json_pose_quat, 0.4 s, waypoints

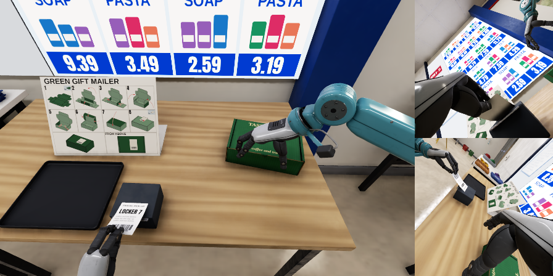R 458 -240 194, 0 0 -100, 57 82 0, 96, tips 15 -12 123, 21 104 125, 4 106 125. L 375 144 122, 87 -24 -43, -41 11 -90, 0, tips 15 -43 123, 21 -53 125, 4 -53 125. Base. Head -13 44. Camera 150 -19 612, 70 -17 -69, -23 -97 0
{"right": {"position": [0.458, -0.240, 0.194], "rotation": [0.000, 0.301, 0.954, 0.001], "gripper": 0.096, "thumb": [0.015, -0.012, 0.123], "index": [0.021, 0.104, 0.125], "middle": [0.004, 0.106, 0.125]}, "left": {"position": [0.375, 0.144, 0.122], "rotation": [0.323, -0.512, 0.672, -0.426], "gripper": 0.000, "thumb": [0.015, -0.043, 0.123], "index": [0.021, -0.053, 0.125], "middle": [0.004, -0.053, 0.125]}, "base": [0.000, 0.000, 0.000], "head": [-0.232, 0.767]}

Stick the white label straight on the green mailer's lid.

{"right": {"thumb": [0.015, -0.013, 0.123], "index": [0.021, 0.106, 0.124]}, "left": {"position": [0.390, 0.109, 0.183], "rotation": [0.320, -0.503, 0.677, -0.431], "thumb": [0.017, -0.058, 0.116], "index": [0.020, -0.042, 0.120], "middle": [0.005, -0.047, 0.121]}}
